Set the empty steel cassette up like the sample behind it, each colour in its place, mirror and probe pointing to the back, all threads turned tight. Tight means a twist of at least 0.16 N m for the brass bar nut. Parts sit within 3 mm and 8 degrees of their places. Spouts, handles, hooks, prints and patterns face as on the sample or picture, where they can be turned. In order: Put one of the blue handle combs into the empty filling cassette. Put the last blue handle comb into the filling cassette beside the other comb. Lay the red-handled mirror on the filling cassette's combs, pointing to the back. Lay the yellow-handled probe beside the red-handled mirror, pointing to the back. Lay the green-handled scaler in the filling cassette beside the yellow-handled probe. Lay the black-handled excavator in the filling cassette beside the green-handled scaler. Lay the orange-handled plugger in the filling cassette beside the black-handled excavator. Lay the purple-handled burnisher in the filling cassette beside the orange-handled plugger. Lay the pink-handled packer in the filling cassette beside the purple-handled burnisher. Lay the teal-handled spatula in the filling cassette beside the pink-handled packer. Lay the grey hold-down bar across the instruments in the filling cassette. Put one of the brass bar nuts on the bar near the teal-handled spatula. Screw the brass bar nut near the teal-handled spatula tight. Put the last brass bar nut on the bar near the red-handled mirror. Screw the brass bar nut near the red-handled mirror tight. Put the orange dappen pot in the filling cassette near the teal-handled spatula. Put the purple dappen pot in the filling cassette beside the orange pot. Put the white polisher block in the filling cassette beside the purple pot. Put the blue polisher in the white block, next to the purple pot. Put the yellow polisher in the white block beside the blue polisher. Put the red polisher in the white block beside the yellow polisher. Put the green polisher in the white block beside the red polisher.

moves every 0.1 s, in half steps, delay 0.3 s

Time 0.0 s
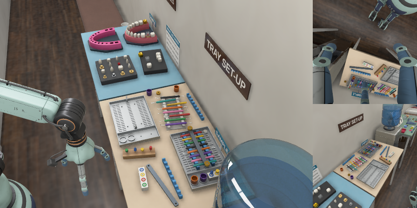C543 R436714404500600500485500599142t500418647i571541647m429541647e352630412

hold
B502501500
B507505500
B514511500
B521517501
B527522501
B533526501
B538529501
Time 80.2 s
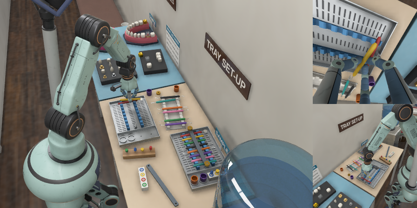C543 R457777565500600506490494599011t500484646i510506645m489506646e437645512

R490512499500486500500
R481524501500472500500
R485528502500476500500
R494524500500488500500
R498514499500496500500
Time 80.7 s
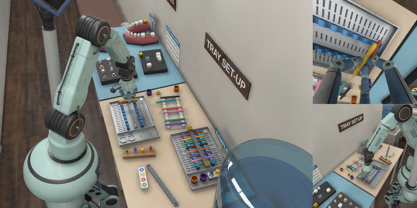C543 R455780565499600506479494598011t500484646i510506645m489506646e437646513

hold
R500500500
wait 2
R501506498500498500500
R502512499498496499500
R502514499
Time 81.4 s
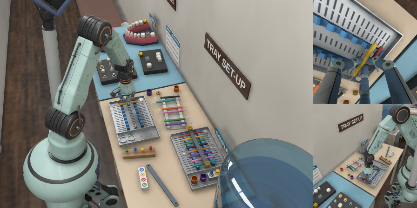C543 R454783565499600506474494596011t500484646i510506645m489506646e438648516

R500512500
R500508500
R500502500
hold
hold
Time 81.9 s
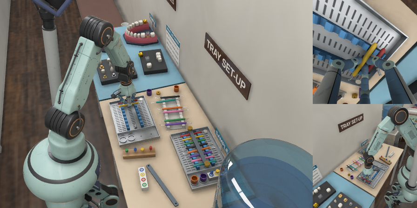C543 R454786565499600505472495596011t500483646i510506645m489506646e439650518

hold
Rt500491500i506503500m497502500
Rt500486499i509505499m496503500
Rt500483499i510506499m494503500
Rt500496500i504503500m498501500
Rt500505501i499501502m501499500
Rt500509501i492498502
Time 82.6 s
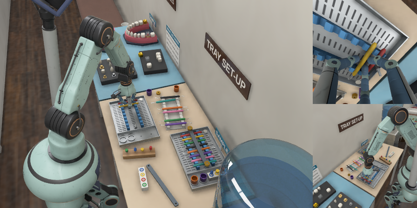C543 R454786565499600505472495596027t500471646i516509644m486508646e439650517

Ri489497501m502499500
Rt500503500i489497500
Ri495498500
Ri503500500
Ri507501500
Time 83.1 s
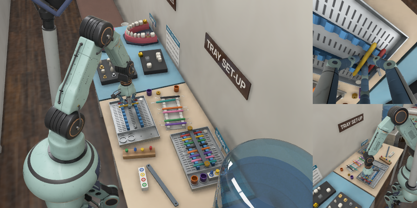C543 R454786565499600505472495596017t500477646i508507646m487507646e439650517

Ri512502499
Ri506501500
R500498500i501501500
R502484499i498500501m500500501
R510468495
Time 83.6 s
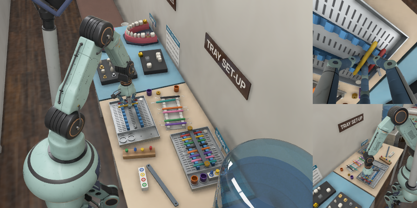C543 R454786565499600505472495596021t500478646i516508645m487507646e439650517

R535456481500502500500
R561452468498506499500i499499500
R583460459498508499500
R594474454498508501500
R599484454496508501500
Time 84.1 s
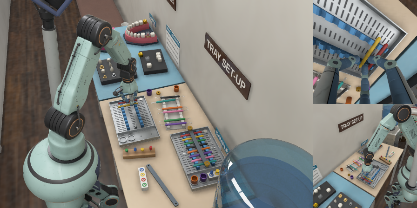C543 R462777561499600505474495596020t500478646i514508646m487507647e439645510

R601492452496508499500
R599498452497508497500
R599502452496508499500
R601508454496510499500
R598514456496510499500
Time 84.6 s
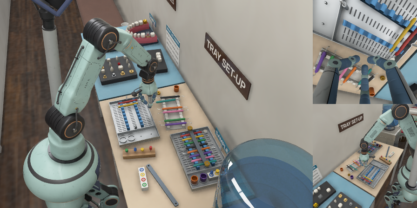C543 R488773548499600503481497598019t500478646i514507646m487507647e448647503

R589520459496508499500
R572526467497506497500
R546528478499504498500
R522524490
R507514498
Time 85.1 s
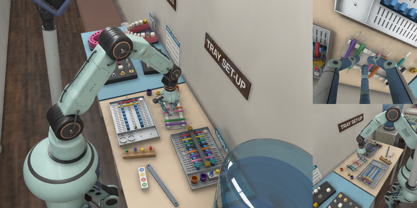C543 R513777537499600500489500599019t500478646i514507646m487507647e460655501

hold
hold
hold
hold
Rt500504500i503502500m497502500
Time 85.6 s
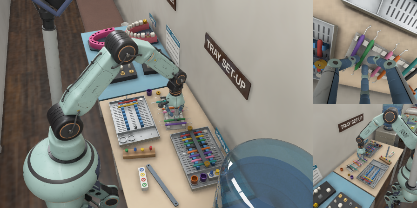C543 R516781536499600500490500599019t500478646i514507646m487507647e463658502

hold
hold
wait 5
R498514499
R499526498
R499528498
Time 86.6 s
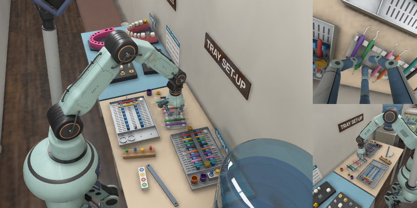C543 R516781536500600500490500599021t500481646i517509646m484509647e463658502

R498522499
R500514500
hold
hold
hold
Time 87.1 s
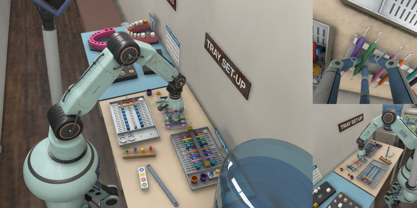C543 R515786536499600500490500599021t500481646i517509646m484509647e465660503

Rt500503500i495498500m504498500
hold
Ri496498500
Rt500503500m503498499
Rt500504500i497497500m504496499
Rt500505499i496496499m505495498
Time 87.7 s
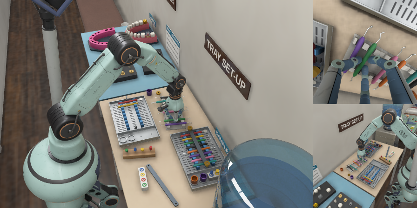C543 R515787536500600500490500599016t500483647i513508647m487508647e465660503

Ri495495499m506494498
Rt500505498i495494498m506494497
Rt500506497i495494497m506494496
Rt500506496i495495496m505494495
hold
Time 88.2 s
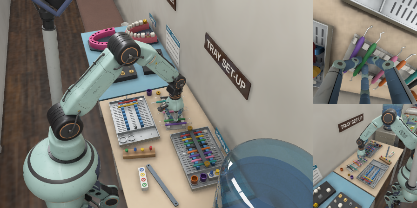C543 R515787536500600500490500599013t500484648i512507648m488507648e465660503

R500500500
R500498500
R500490500
R500480500
R493466504
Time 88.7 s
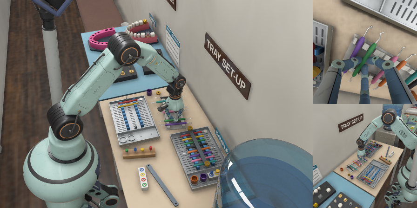C543 R515787536500600500490500599012t500483647i511506646m489506646e465660503

R481456507500498500500
R453458518498496499500
R427466529500494500500
R413476535500492500500
R408488536500492500500
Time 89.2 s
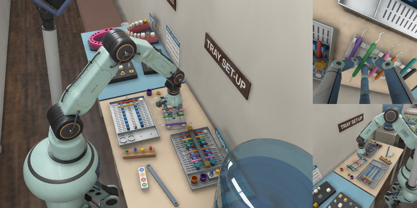C543 R510778537500600500488500599012t500483647i511506646m489506646e459654502

R406496537499494502500
R404502537499494502500
R406506537502492501500
R406510537502492501500
R408514538499492502500
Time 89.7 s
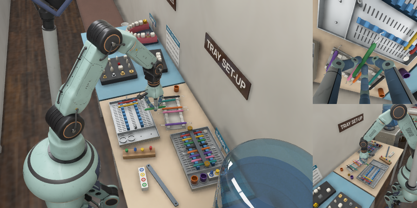C543 R485774547500600499482501598012t500483647i511506646m489506646e447647504

R410518537499492502500
R420522531502494501500
R437524523502494501500
R463524514
R486522506
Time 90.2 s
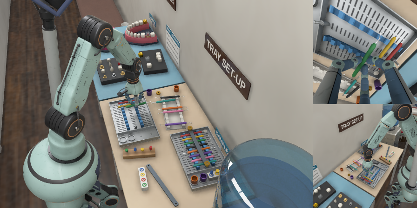C543 R461779557501600500475500597012t500483647i511506646m489506646e438645510

R498512501
hold
hold
hold
hold
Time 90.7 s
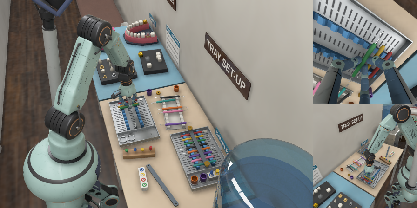C543 R456783558500600500473500596012t500483647i511506646m489506646e438647514

R500506500498498506500
R500512500497496510500
R502514501
R500512500501500502500
R500508500
R500504500500500500500
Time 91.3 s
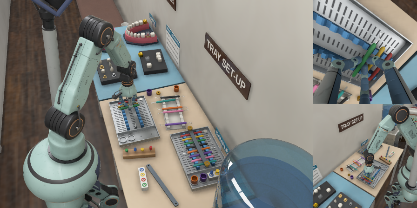C543 R456785558496600499471500596012t500483647i511506646m489506646e440649515

hold
hold
hold
Rt500490500i503502500m494503500
Rt500486499i504503500m491505499
Rt500483499i506503500m490506499
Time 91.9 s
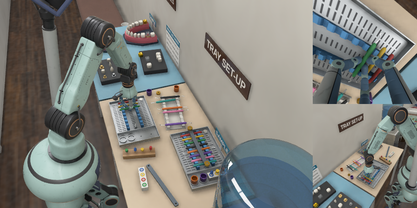C543 R456786558496600499471499596012t500483647i511506646m489506646e441649516

Rt500497500i502501500m492506500
Rt500506501i499499500m496504502
Rt500509501m502501504
Ri498499500m510497501
Rt500503500m511497501
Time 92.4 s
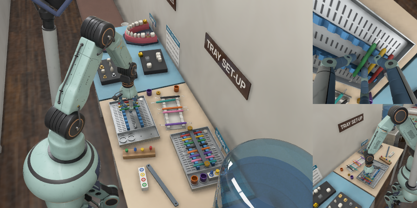C543 R456786558496600499472499596028t500472646i515508646m481510644e441649516

Rm511497500
Rm502499500
Rm496500499
Rm489502499
Rm490501499
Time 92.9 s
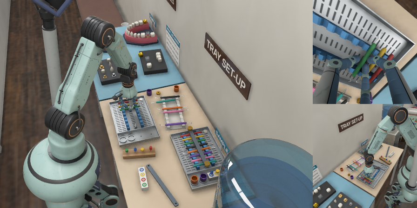C543 R456786558496600499471499596016t500478647i513507646m492507646e441649516

Rm496501500
Rm501500501
R502490501m504501501
R504474501m506501501
R521462508500502500500m503500501
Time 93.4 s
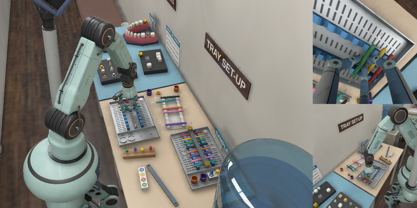C543 R456786558496600499471499596021t500478647i513507646m484507645e441649516

R543454517500504500500m500499501
R567460526500506500500
R584472533499508498500t500499500
R591484537499510498500
R593490539501510498500
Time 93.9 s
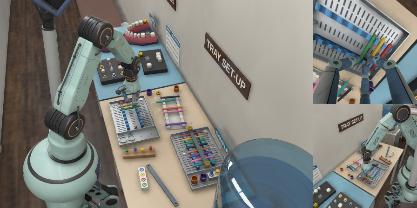C543 R465776562496600500474499597019t500478647i513507646m487507647e441647512

R595496538501510498500
R595500538501508496500
R593506537501508496500
R593512537501510496500
R582516534501508498500
